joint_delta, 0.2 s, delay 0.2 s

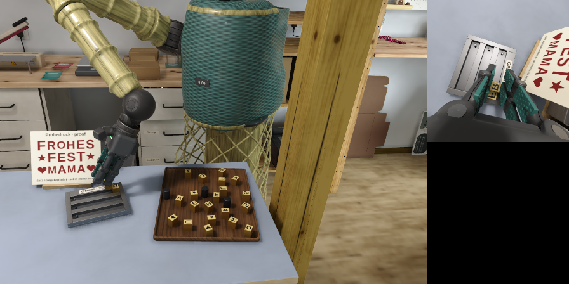R joints 120 15 49 114 -99 -69 -46, 705 -26 915, 39 -30 -87, -61 -79 -1, 21. Torso joints 629. Base. Camera 1269 607 1460, -79 -40 -47, -48 88 4

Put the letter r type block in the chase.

R483495496499483502515479 T501 B500500500
